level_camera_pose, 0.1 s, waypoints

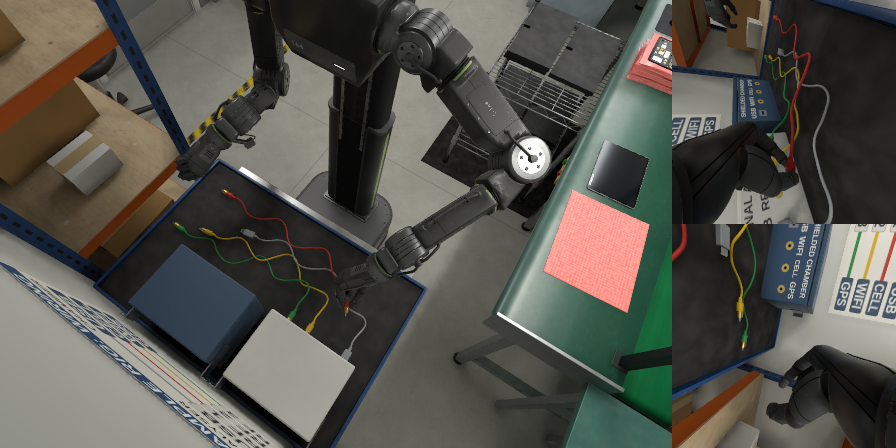R -348 824 539, -81 57 14, -17 0 -99, 13, tips 13 22 105, 13 57 106, 5 37 63, -8 34 56, -18 33 50. L 48 887 227, -13 78 -61, 97 -3 -23, 1, tips 14 -30 105, 13 -49 106, 5 -38 53, -8 -35 47, -18 -35 43. Base. Camera 958, 2 90 43, 100 -3 0
R413706385419557514483500401013t500500500i500500500m500500500r500500500l500500500 L512722307487578439597497477001t500500500i500500500m500500500r500500500l500500500 B500500500

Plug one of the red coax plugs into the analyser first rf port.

R413706385418556514483500401013m501500500l500499499 L509723298466574442586501449000t502480492i504521491m500501501l501501501
